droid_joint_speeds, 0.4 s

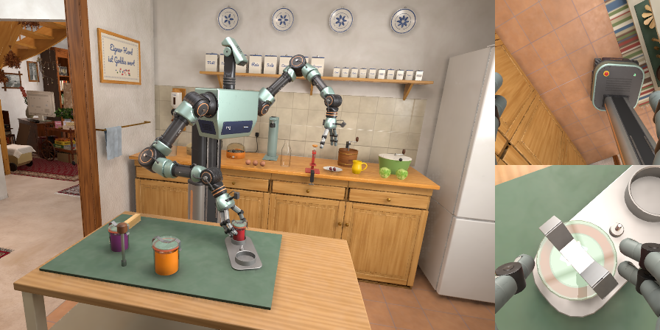R joints -21 37 117 31 -55 96, 445 -327 76, 58 12 -81, 19 -98 0, 76, tips 0 -48 146, 12 45 147, -12 45 147. L joints -24 148 109 -39 50 -77, 457 376 346, 0 0 -100, 0 -100 0, 126, tips 0 75 145, 12 -74 147, -12 -74 147. Torso joints 860. Base. Camera 1171 -1165 604, -62 75 -24, 76 65 5

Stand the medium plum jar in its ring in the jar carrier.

[0.23, 0.18, 0.12, 0.21, -0.26, 0.03, 0.30, 0.000, 0.000, 0.000, 0.000, 0.000, 0.000, 0.000, 0.000, 0.000, -0.01, 0.00, -0.01, 0.00, 0.00, -0.01, 0.00, 0.000, 0.000, 0.000, 0.000, 0.000, 0.000, 0.000, 0.000, 0.000, 0.000, 0.000, 0.000, 0.000]
